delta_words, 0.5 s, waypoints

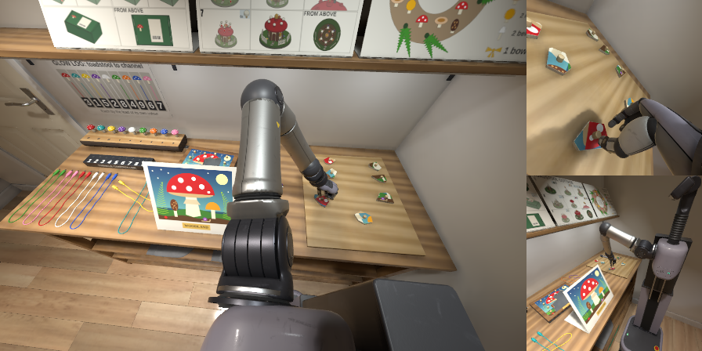R 252 622 379, 0 100 0, 98 0 -17, 9, tips 12 24 104, 13 55 106, 5 37 63, -8 34 55. Base. Head -85 52. Camera 682, 0 79 61, 100 0 0

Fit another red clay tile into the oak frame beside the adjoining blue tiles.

R down 16 away 1 tipaway 0 close 1t500499500i500500500m500500499r500500499 B500500500
